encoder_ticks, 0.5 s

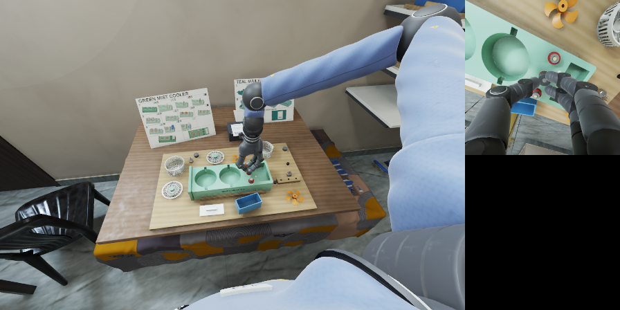R joints 106 46 -124 122 -66 -2 -119, 620 -265 937, 0 0 -100, 19 -98 0, 9, tips 0 -16 177, 15 15 178, -15 15 178. Torso joints 779. Base. Head -18 47. Camera 133 -31 1594, 65 -20 -73, -30 -95 0
3253,2576,639,3438,1301,2020,696,9,0,-16,177,15,15,178,-15,15,178,779,0,0,2048,1848,2579

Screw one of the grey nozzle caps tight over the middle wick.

3233,2586,673,3436,1277,2015,1178,9,0,-16,177,15,15,178,-15,15,178,777,0,0,2048,1848,2579
